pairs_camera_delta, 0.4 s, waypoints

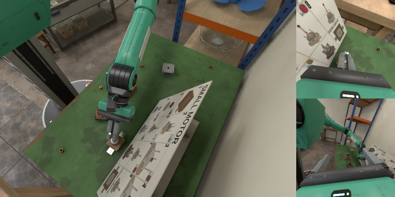R -469 21 321, 65 -62 43, 70 29 -65, 110. L -123 130 536, -21 94 28, -95 -26 15, 7. Base. Camera 617, 0 -50 -87

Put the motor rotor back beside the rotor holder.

R: position x=+0 y=+0 z=+0 | L: position x=+0 y=+0 z=+0 grip=+17 | base forward=+0 left=+0 turn_left=+0.0
